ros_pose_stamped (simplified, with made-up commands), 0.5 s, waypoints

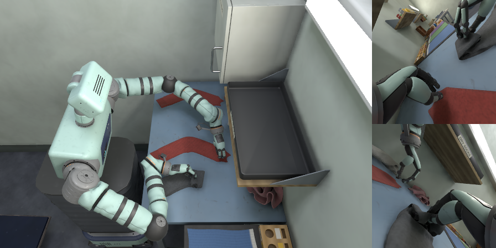R 496 -80 40, 66 -12 -74, 73 -14 67, 0, tips 7 32 105, 18 40 105, 2 47 107. L 623 31 36, 5 -13 -99, -33 93 -14, 9, tips 13 -29 104, 18 -50 105, 3 -50 105. Base. Camera 485 -621 1072, -2 63 -77, 100 0 -2
right_pose: {position: {x: 0.4958, y: -0.0803, z: 0.0405}, orientation: {x: 0.718, y: 0.596, z: 0.229, w: 0.276}}
right_gripper: {position: 0.0000}
right_thumb: {thumb_x: 0.0067, thumb_y: 0.0323, thumb_z: 0.1049}
right_index: {index_x: 0.0178, index_y: 0.0399, index_z: 0.1048}
right_middle: {middle_x: 0.0017, middle_y: 0.0468, middle_z: 0.1072}
left_pose: {position: {x: 0.6230, y: 0.0313, z: 0.0361}, orientation: {x: -0.168, y: 0.983, z: -0.070, w: 0.014}}
left_gripper: {position: 0.0086}
left_thumb: {thumb_x: 0.0125, thumb_y: -0.0286, thumb_z: 0.1043}
left_index: {index_x: 0.0177, index_y: -0.0497, index_z: 0.1048}
left_middle: {middle_x: 0.0032, middle_y: -0.0499, middle_z: 0.1051}
base: {forward: 0.0000, left: 0.0000, turn_left: 0.000}

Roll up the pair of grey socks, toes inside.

right_pose: {position: {x: 0.4934, y: -0.0803, z: 0.0388}, orientation: {x: 0.720, y: 0.599, z: 0.223, w: 0.271}}
right_thumb: {thumb_x: 0.0187, thumb_y: 0.0721, thumb_z: 0.0812}
right_index: {index_x: 0.0149, index_y: 0.0161, index_z: 0.0904}
right_middle: {middle_x: 0.0046, middle_y: 0.0295, middle_z: 0.0976}
left_pose: {position: {x: 0.6203, y: 0.0324, z: 0.0362}, orientation: {x: -0.168, y: 0.983, z: -0.068, w: 0.015}}
left_gripper: {position: 0.0091}
left_thumb: {thumb_x: 0.0126, thumb_y: -0.0284, thumb_z: 0.1044}
left_index: {index_x: 0.0174, index_y: -0.0500, index_z: 0.1045}
base: {forward: -0.0002, left: -0.0004, turn_left: 0.000}
